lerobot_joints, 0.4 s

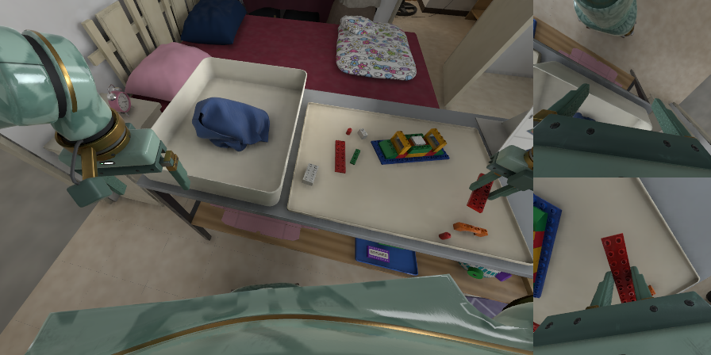R joints -13 65 30 97 108 -119 -99, 347 -588 65, -1 0 -100, -73 -68 1, 31. L joints 96 53 -76 138 137 -123 127, 357 193 195, 0 0 -100, 0 100 0, 110. Torso joints 254. Base. Camera 169 -6 512, 51 -4 -86, -8 -100 0
{"right_j1.pos": -12.8, "right_j2.pos": 64.8, "right_j3.pos": 30.4, "right_j4.pos": 97.0, "right_j5.pos": 108.0, "right_j6.pos": -119.3, "right_j7.pos": -98.7, "right_grip.pos": 28, "left_j1.pos": 95.5, "left_j2.pos": 52.8, "left_j3.pos": -76.2, "left_j4.pos": 137.6, "left_j5.pos": 136.7, "left_j6.pos": -122.5, "left_j7.pos": 127.1, "left_grip.pos": 100, "t1.pos": 253.7, "forward.pos": 0.0, "left.pos": 0.0, "turn_left.pos": 0.0}

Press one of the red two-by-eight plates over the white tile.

{"right_j1.pos": -7.1, "right_j2.pos": 90.4, "right_j3.pos": 8.8, "right_j4.pos": 94.2, "right_j5.pos": 119.5, "right_j6.pos": -96.8, "right_j7.pos": -81.8, "right_grip.pos": 20, "left_j1.pos": 95.5, "left_j2.pos": 52.9, "left_j3.pos": -76.2, "left_j4.pos": 137.7, "left_j5.pos": 136.7, "left_j6.pos": -122.5, "left_j7.pos": 127.1, "left_grip.pos": 100, "t1.pos": 253.9, "forward.pos": 0.1, "left.pos": 0.0, "turn_left.pos": 0.0}
